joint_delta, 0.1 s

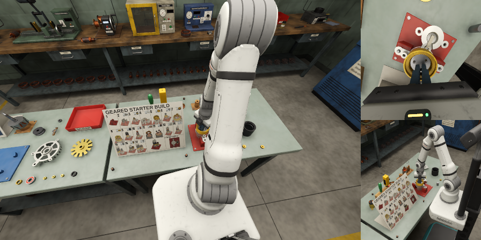R joints 18 25 138 0 17 48, 391 -107 111, 0 0 -100, -91 -40 0, 4. Torso joints 559. Base. Head -15 53. Camera -5 131 782, 58 -16 -80, -26 -97 0

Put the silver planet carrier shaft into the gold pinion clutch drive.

R500500500500500505515 B500500500 E500500
